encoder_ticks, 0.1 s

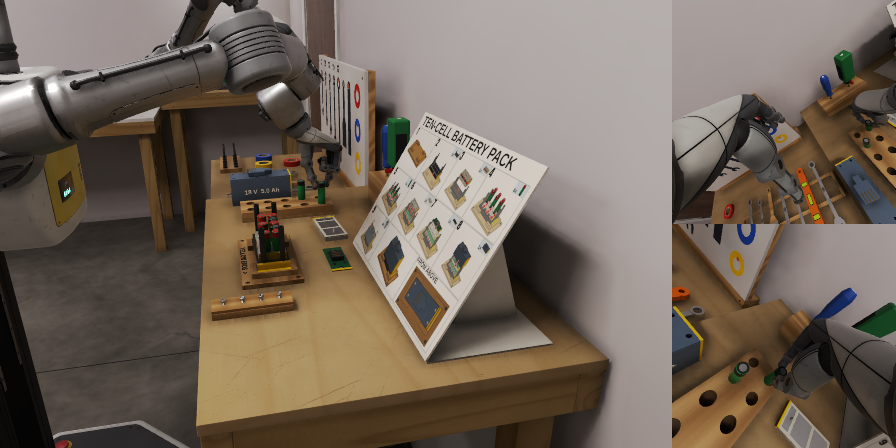R joints 106 19 -93 76 -105 56 -111, 629 175 75, 0 0 -100, 94 34 0, 4, tips 16 36 134, 18 64 135, 7 47 74, -11 44 65. L joints 58 78 -13 123 82 -103 52, 560 368 326, 0 0 -100, -100 0 0, 104, tips 9 10 133, 25 -112 135, 6 -113 135, -11 -113 131. Torso joints 639. Base. Camera 419 -1038 448, 18 91 -36, 98 -21 -2
3251,2268,985,2917,852,2682,787,4,16,36,134,18,64,135,7,47,74,-11,44,65,2705,2937,1899,3450,2977,879,2636,104,9,10,133,25,-112,135,6,-113,135,-11,-113,131,639,0,0,2048

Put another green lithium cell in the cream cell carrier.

3266,2282,995,2927,868,2696,780,0,17,52,129,20,50,130,7,47,71,-11,45,62,2705,2937,1900,3450,2977,879,2636,104,9,10,133,25,-112,135,6,-113,135,-11,-113,131,639,0,0,2048
